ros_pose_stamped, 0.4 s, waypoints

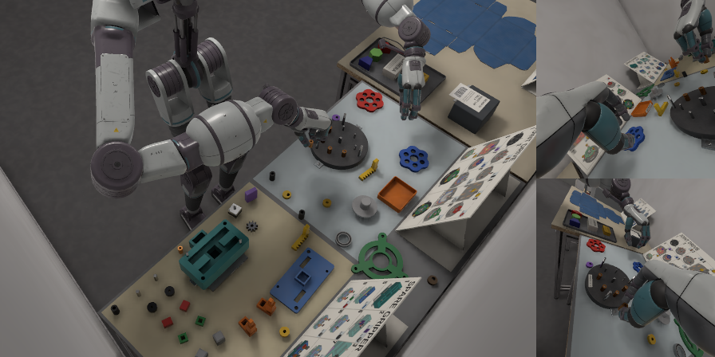R 467 77 969, 1 4 -100, 43 90 4, 0, tips 21 43 153, 24 72 154, 8 55 79. L 570 389 969, 35 -32 -88, -66 58 -47, 30, tips 21 -33 153, 30 -83 155, 6 -83 155. Base. Camera 1111 -699 2249, -41 38 -83, 65 76 3
right_pose: {position: {x: 0.4668, y: 0.0774, z: 0.9693}, orientation: {x: 0.223, y: 0.975, z: 0.019, w: 0.001}}
right_gripper: {position: 0.0000}
right_thumb: {thumb_x: 0.0209, thumb_y: 0.0434, thumb_z: 0.1528}
right_index: {index_x: 0.0241, index_y: 0.0725, index_z: 0.1543}
right_middle: {middle_x: 0.0085, middle_y: 0.0548, middle_z: 0.0793}
left_pose: {position: {x: 0.5698, y: 0.3888, z: 0.9685}, orientation: {x: -0.397, y: 0.885, z: -0.224, w: 0.099}}
left_gripper: {position: 0.0298}
left_thumb: {thumb_x: 0.0213, thumb_y: -0.0329, thumb_z: 0.1534}
left_index: {index_x: 0.0296, index_y: -0.0833, index_z: 0.1547}
left_middle: {middle_x: 0.0058, middle_y: -0.0829, middle_z: 0.1547}
base: {forward: 0.0000, left: 0.0000, turn_left: 0.000}

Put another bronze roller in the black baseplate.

right_pose: {position: {x: 0.5070, y: 0.1678, z: 0.9713}, orientation: {x: 0.215, y: 0.977, z: 0.018, w: 0.003}}
right_thumb: {thumb_x: 0.0222, thumb_y: 0.0517, thumb_z: 0.1504}
right_index: {index_x: 0.0249, index_y: 0.0649, index_z: 0.1519}
right_middle: {middle_x: 0.0085, middle_y: 0.0556, middle_z: 0.0782}
left_pose: {position: {x: 0.5697, y: 0.3886, z: 0.9692}, orientation: {x: -0.397, y: 0.884, z: -0.224, w: 0.099}}
left_gripper: {position: 0.0299}
left_thumb: {thumb_x: 0.0213, thumb_y: -0.0321, thumb_z: 0.1533}
left_index: {index_x: 0.0296, index_y: -0.0835, index_z: 0.1547}
left_middle: {middle_x: 0.0057, middle_y: -0.0828, middle_z: 0.1546}
base: {forward: 0.0001, left: 0.0001, turn_left: 0.000}
